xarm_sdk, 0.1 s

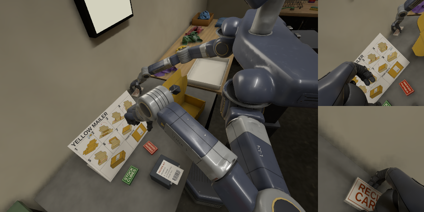R 683 -316 17, 0 0 -100, 98 -21 0, 53, tips 15 13 125, 24 81 126, 7 82 125, -10 41 57, -21 42 51. L 405 245 371, 0 0 -100, -82 57 0, 43, tips 15 -18 125, 23 -76 126, 6 -76 125, -10 -40 67, -22 -40 59. Base. Camera 241 565 834, 20 -66 -72, -98 -20 -8
right.set_servo_cartesian([682.8, -315.8, 17.5, 179.8, -0.3, 78.0])
right.set_gripper_position(469)
right.move_thumb(14.7, 13.4, 124.5)
right.move_index(23.9, 81.2, 125.8)
right.move_middle(6.7, 81.6, 125.3)
right.move_ring(-9.9, 41.0, 56.7)
right.move_little(-21.5, 41.5, 51.3)
left.set_servo_cartesian([405.0, 244.9, 370.7, -180.0, 0.2, -124.7])
left.set_gripper_position(385)
left.move_thumb(14.5, -17.7, 124.9)
left.move_index(23.4, -75.9, 125.8)
left.move_middle(6.3, -76.4, 125.4)
left.move_ring(-10.2, -39.9, 66.5)
left.move_little(-21.8, -39.6, 59.1)
base.move(0.0, 0.0, 0.0)

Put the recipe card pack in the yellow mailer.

right.set_servo_cartesian([683.2, -315.6, 28.0, 179.8, -0.3, 78.0])
right.set_gripper_position(336)
right.move_thumb(16.7, 40.2, 119.6)
right.move_index(23.0, 68.8, 123.9)
right.move_middle(5.6, 69.2, 122.4)
right.move_ring(-10.6, 42.8, 55.8)
right.move_little(-21.1, 41.7, 51.2)
left.set_servo_cartesian([405.0, 244.7, 370.8, -179.9, 0.3, -124.7])
left.set_gripper_position(389)
left.move_thumb(14.6, -17.8, 124.9)
left.move_middle(6.3, -76.3, 125.5)
left.move_ring(-10.3, -39.8, 66.4)
left.move_little(-21.6, -39.5, 59.2)
